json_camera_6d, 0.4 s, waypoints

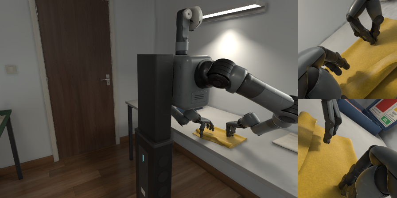R 544 246 1176, -5 90 44, -21 -44 88, 0, tips 15 44 122, 24 50 125, 6 49 124, -13 47 121. L 400 231 1202, 21 91 37, -83 36 -43, 88, tips 18 6 123, 28 -99 124, 6 -99 124, -17 -99 121. Base. Camera 561, 0 -97 -26
{"right": {"position": [0.544, 0.246, 1.176], "rotation": [-0.977, 0.046, -0.207, -0.206, -0.438, 0.875], "gripper": 0.000, "thumb": [0.015, 0.044, 0.122], "index": [0.024, 0.050, 0.125], "middle": [0.006, 0.049, 0.124], "ring": [-0.013, 0.047, 0.121]}, "left": {"position": [0.400, 0.231, 1.202], "rotation": [0.519, 0.214, -0.828, -0.829, 0.364, -0.426], "gripper": 0.088, "thumb": [0.018, 0.006, 0.123], "index": [0.028, -0.099, 0.124], "middle": [0.006, -0.099, 0.124], "ring": [-0.017, -0.099, 0.121]}, "base": [0.000, 0.000, 0.000]}

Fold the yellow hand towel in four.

{"right": {"position": [0.548, 0.246, 1.178], "rotation": [-0.977, 0.046, -0.206, -0.205, -0.438, 0.875], "gripper": 0.000, "thumb": [0.021, 0.071, 0.108], "index": [0.022, 0.031, 0.116], "middle": [0.006, 0.041, 0.119], "ring": [-0.013, 0.047, 0.121]}, "left": {"position": [0.400, 0.234, 1.204], "rotation": [0.521, 0.214, -0.826, -0.826, 0.370, -0.425], "gripper": 0.089, "thumb": [0.019, 0.006, 0.123], "index": [0.028, -0.099, 0.124], "middle": [0.006, -0.099, 0.124], "ring": [-0.017, -0.098, 0.121]}, "base": [0.000, 0.000, 0.000]}
